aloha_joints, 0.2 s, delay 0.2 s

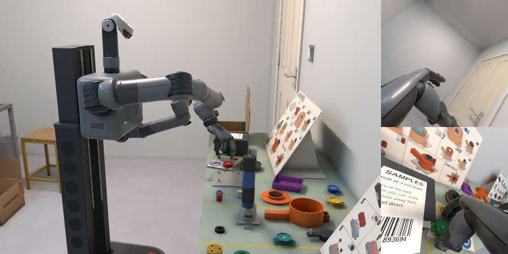R joints 101 14 -94 80 -111 85 -63, 493 124 25, 0 0 -100, 89 -46 0, 50, tips 17 14 124, 27 80 124, 6 80 125, -13 40 67. L joints -29 15 2 139 -82 -79 147, 330 474 247, 72 69 3, 66 -68 -31, 96, tips 17 13 122, 29 -106 123, 6 -107 125, -18 -107 121. Torso joints 539. Base. Camera 709 -1410 582, -22 94 -27, 97 23 0
[-0.500, 0.253, 0.036, 2.427, -1.429, -1.373, 2.573, 1.00, 0.017, 0.013, 0.122, 0.029, -0.106, 0.123, 0.006, -0.107, 0.125, -0.018, -0.107, 0.121, 1.762, 0.236, -1.645, 1.391, -1.931, 1.490, -1.095, 0.52, 0.017, 0.014, 0.124, 0.027, 0.080, 0.124, 0.006, 0.080, 0.125, -0.013, 0.040, 0.067, 0.539, 0.000, 0.000, 0.000]

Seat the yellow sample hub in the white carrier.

[-0.499, 0.253, 0.035, 2.427, -1.431, -1.374, 2.572, 1.00, 0.017, 0.013, 0.122, 0.029, -0.106, 0.124, 0.006, -0.107, 0.125, -0.018, -0.107, 0.121, 1.822, 0.358, -1.625, 1.536, -1.912, 1.552, -1.000, 0.59, 0.017, 0.010, 0.124, 0.026, 0.083, 0.124, 0.006, 0.083, 0.124, -0.013, 0.040, 0.066, 0.539, 0.000, 0.000, 0.000]
